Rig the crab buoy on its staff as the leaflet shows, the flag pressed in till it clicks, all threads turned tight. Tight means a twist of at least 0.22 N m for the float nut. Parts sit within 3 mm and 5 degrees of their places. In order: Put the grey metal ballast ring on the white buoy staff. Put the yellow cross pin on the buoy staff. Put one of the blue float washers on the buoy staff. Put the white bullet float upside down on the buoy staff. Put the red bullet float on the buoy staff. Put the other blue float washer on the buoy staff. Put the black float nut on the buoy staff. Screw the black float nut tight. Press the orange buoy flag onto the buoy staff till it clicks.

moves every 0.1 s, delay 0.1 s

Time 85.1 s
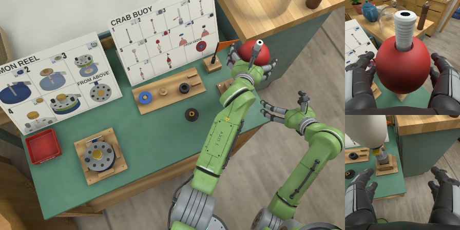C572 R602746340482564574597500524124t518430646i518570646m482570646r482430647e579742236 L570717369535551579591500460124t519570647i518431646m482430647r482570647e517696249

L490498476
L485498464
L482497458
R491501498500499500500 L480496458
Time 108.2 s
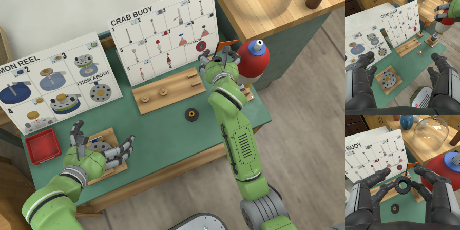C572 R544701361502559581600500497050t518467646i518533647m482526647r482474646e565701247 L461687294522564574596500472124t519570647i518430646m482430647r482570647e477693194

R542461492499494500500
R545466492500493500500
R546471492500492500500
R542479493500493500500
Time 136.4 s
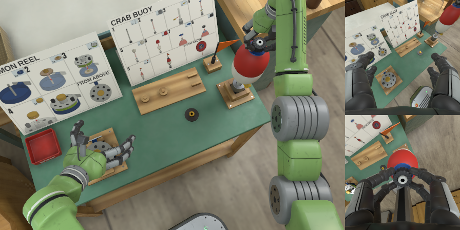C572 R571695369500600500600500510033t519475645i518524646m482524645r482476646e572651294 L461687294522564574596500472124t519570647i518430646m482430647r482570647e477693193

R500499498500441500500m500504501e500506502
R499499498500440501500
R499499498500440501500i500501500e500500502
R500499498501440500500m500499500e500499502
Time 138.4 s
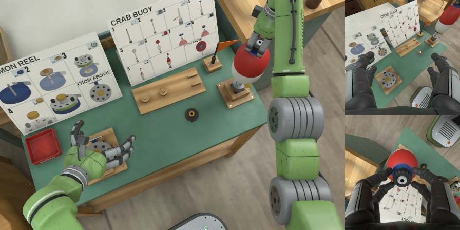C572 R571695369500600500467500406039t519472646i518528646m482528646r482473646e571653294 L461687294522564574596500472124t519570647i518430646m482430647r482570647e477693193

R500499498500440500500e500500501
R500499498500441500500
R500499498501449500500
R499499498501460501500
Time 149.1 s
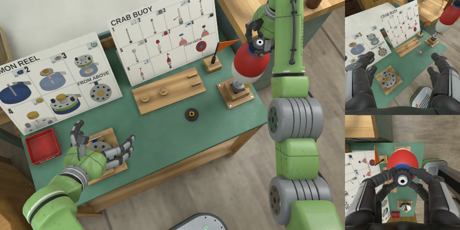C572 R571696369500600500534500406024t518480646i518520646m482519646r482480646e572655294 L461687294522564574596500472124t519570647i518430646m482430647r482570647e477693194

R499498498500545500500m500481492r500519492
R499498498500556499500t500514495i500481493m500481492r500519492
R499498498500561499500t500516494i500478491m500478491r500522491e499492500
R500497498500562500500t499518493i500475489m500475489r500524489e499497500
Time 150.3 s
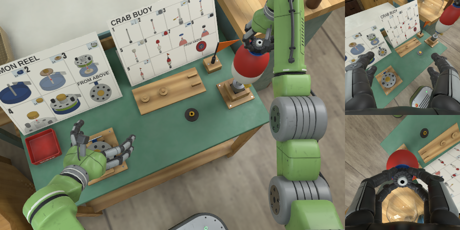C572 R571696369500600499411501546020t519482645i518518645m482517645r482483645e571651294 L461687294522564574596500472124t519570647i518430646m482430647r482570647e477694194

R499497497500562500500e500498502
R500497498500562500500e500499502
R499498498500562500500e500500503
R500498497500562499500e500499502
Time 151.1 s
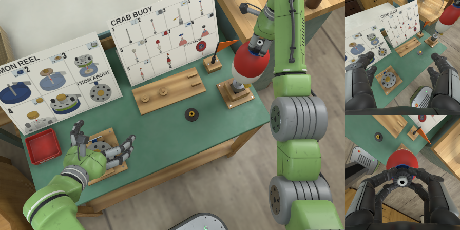C572 R571696369499600499567501575020t519482645i518518645m482517645r482483645e572651294 L461687294522564574596500472124t519570647i518430646m482430647r482570647e477694194

R500497497500537500500t499516493i501478490m501478490r501521490e500497500
R500497497500533500500t499513495i501482493m501482493r501517493e500500500
R499497498500530500500t499515493i501479490m501479490r501520491
R499497498500526500500t499518492i501476489m501475488r501523489e499497500
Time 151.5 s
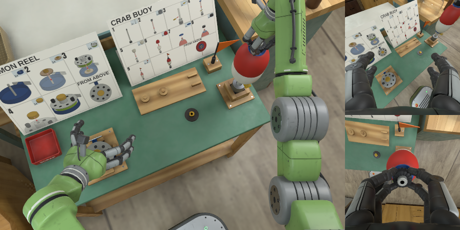C572 R571696369499600500594501535020t519482646i518518645m482518645r482483645e572650293 L461687294522564574596500472124t519570647i518430646m482430647r482570647e477694194

R499497498500521500500t499519491i501474488m501474487r501525488e499501502 Le499499502
R499497498500517500500i501475488m501474487r501524488
R499497498500511500500i501475488m501474487r501524488
Rt500520491i501474488m501476489r501523489
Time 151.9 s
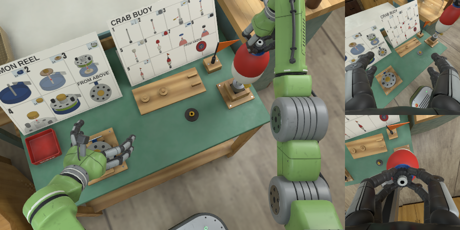C572 R571696369499600500599501515022t518481646i518519645m482516645r482484645e572651293 L461687294522564574596500472124t519570647i518430646m482430647r482570647e477694194

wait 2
Rt500511496i500486495m500488496r500512496
Rt499500500i500499500m500500501r500501500
Rt500499500i500501500m500501500r500499500
Rt500499500i500501500m500501500r500498500
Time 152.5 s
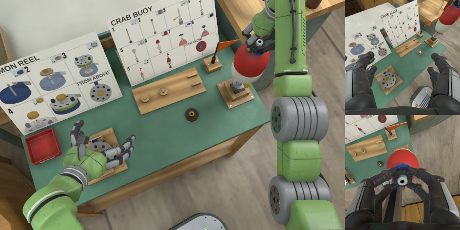C572 R571696369499600500599501513027t519478646i518521646m482517646r482483646e572650293 L461687294522564574596500472124t519570647i518430646m482430647r482570647e477694194

Rt500499499i500501499m500502499r500498499
Rt500498499i500501499m500502499r500497499
R500499498t500491500i500509500m500511500r500488500
Rt500487501i500515501m500519501r500481501
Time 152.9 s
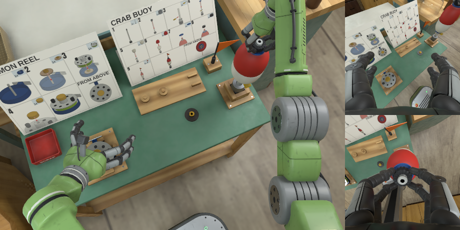C572 R571696369499600500599501512033t519475646i518524645m482521645r482479645e572650293 L461687294522564574596500472124t519570647i518430646m482430647r482570647e477694194

Rt500490501i500512501m500518501r500485501
Ri500506501m500509501r500492501
Rm500502501r500499501
Rm500499501
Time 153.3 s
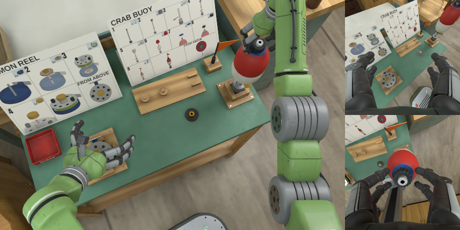C572 R571696369499600500599501512054t519465647i518535647m482537646r482464646e572650293 L461687294522564574596500472124t519570647i518430646m482430647r482570647e477694194

R500495498503503500500
R500488497509506500500m500499500
R499481496516511501500
R499478495522516503500
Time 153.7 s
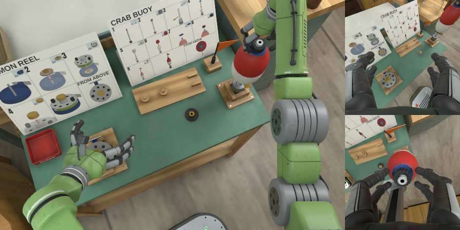C572 R571693369499600508600500506054t519465647i518535647m482536647r482465647e572654288 L461687294522564574596500472124t519570647i518430646m482430647r482570647e477694194

R500478495525519505500
R500481495526519506500
R499485496522515506500
R499490497516511505500
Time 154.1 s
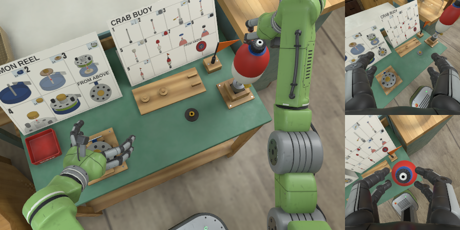C572 R571685368499591542598510482054t519465647i518535647m482535647r482465647e572667273 L461687294522564574596500472124t519570647i518430646m482430647r482570647e477694194

R500494499510507504500
hold
hold
R500499499
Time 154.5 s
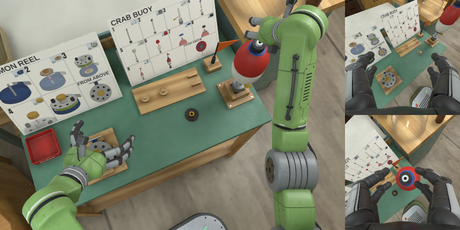C572 R571683369499585553596516476054t519465647i518535647m482535647r482465647e572670270 L461687294522564574596500472124t519570647i518430646m482430647r482570647e477694194

Re499508505
hold
Re499506503
R500499498
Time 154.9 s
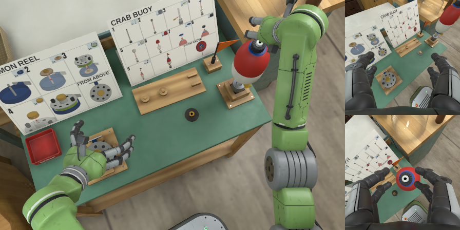C572 R571682369499585553596516476054t519465647i518535647m482535647r482465647e572671271 L461687294522564574596500472124t519570647i518430646m482430647r482570647e477694194

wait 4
R500499499
hold
R500500499
hold
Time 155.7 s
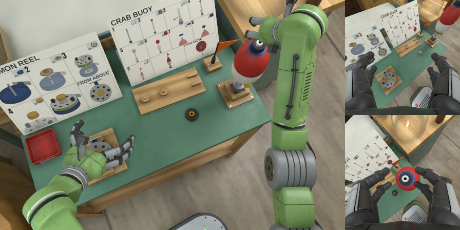C572 R571683369499585553596516476054t519465647i518535647m482535647r482465647e572672271 L461687294522564574596500472124t519570647i518430646m482430647r482570647e477694194

hold
R486490501502504498500t500503500i500497500m500497500r500503500
R471481503504508497500t500505500i500495500m500495500r500505500
R458478506505511495500t500505500i500495500m500495500r500505500
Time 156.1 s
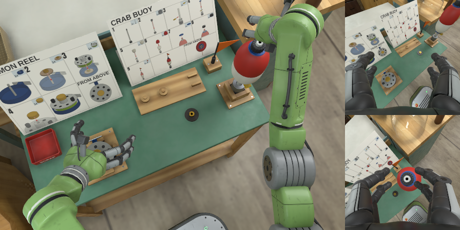C572 R564678370505583556594515469048t519468647i518532647m482532647r482468647e568670272 L461687294521564574596500472124t519570647i518430646m482430647r482570647e477694194

R453482508506511494500t500505500i500495500m500495500r500505500
R455493509506509494500t500505499i500493499m500493499r500507499
R462506509506506495500t500513497i500481495m500481495r500519495
R472523509506501495500t499500500i500499500m500499500r500500499
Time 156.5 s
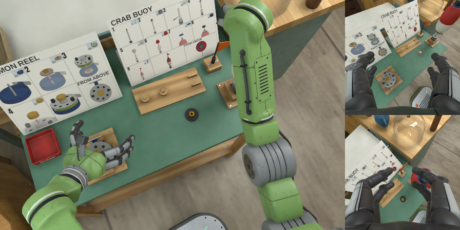C572 R547677375518578560591510460026t519478645i518520644m482520644r482481645e557668274 L461687294522564574596500472124t519570647i518430646m482430647r482570647e477694194

R481536508506497495500t500497501i500504501r500495501
R489546508505495496500
R493550508504494496500
R495552508504494496500
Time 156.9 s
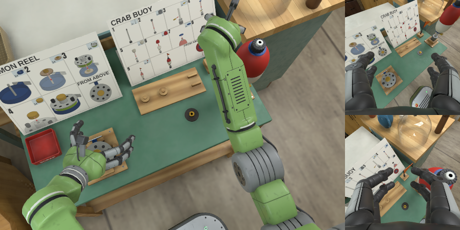C572 R542696379519573566594506466039t519472647i518527646m482527646r482472647e555678271 L461687294522564574596500472124t519570647i518430646m482430647r482570647e477694194

R495553508505495496500
R494553509506496496500
R494552509506497496500
R494552509505498496500
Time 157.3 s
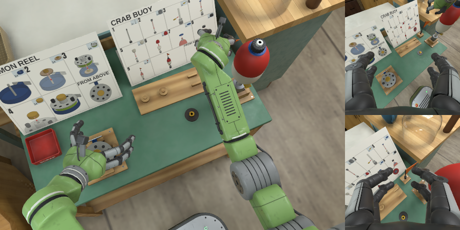C572 R539717384520567572596502471039t519472647i518527646m482527646r482472647e555687268 L461687294522564574596500472124t519570647i518430646m482430647r482570647e477694194

R495550509505499496500
R496543508505500497500
R497533506504500498500
R498518503
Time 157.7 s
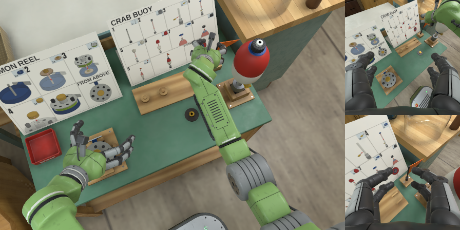C572 R538732387523562575596500471039t519472647i518527646m482527646r482472647e554692269 L461687294522564574596500472124t519570647i518430646m482430647r482570647e477694194

hold
hold
R501499498501500500500
hold
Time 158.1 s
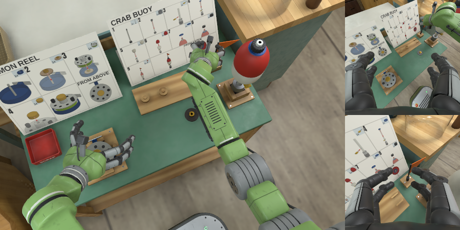C572 R537734387523561576596500471039t519472647i518527646m482527646r482472647e554693269 L461687294522564574596500472124t519570647i518430646m482430647r482570647e477694194

hold
hold
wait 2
R501498500
hold
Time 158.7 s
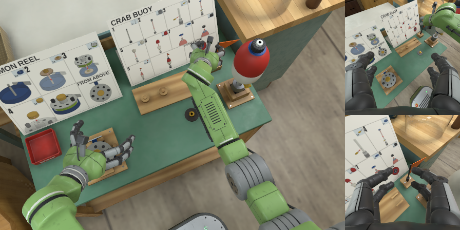C572 R537734388523561576596500471039t519472647i518527646m482527646r482472647e553693269 L461687294522564574596500472124t519570647i518430646m482430647r482570647e477694194

hold
hold
R500501499 L500501499
R500506499e500508501 L500506498e501503499
R500513498e500516501 L500513498e500511500
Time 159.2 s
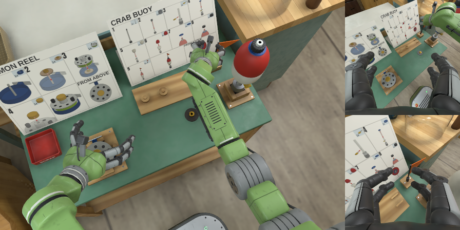C572 R537735388523561576596500471039t519472647i518527646m482527646r482472647e553694269 L461687294522564574596500472124t519570647i518430646m482430647r482570647e477694194

R501520498e500522501 L501520498e500520501
R501524499e500525501 L501524499e499525502
R500529499e499526502 L500530499e500527500
R500529499e499525502 L500530499e500527500
